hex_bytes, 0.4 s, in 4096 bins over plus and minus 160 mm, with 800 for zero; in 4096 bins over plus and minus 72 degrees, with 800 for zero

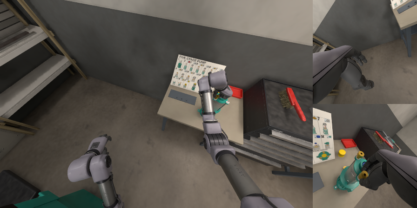R 413 590 393, 0 100 0, 99 0 12, 20, tips 13 29 124, 22 64 125, 5 64 125, -12 42 56, -28 39 52. L -286 659 82, -5 100 -2, 12 -1 -99, 60, tips 15 -10 125, 24 -84 126, 5 -84 125, -14 -85 122, -36 -84 109. Base. Camera 1643, 0 87 49, 100 0 0

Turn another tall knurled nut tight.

8017F98088088042E3B8C8037B47FE80283880180083C7F77FE7FD80C8017FA80C80080080080080080060A800800800800800800800800800800800800800800800800800800
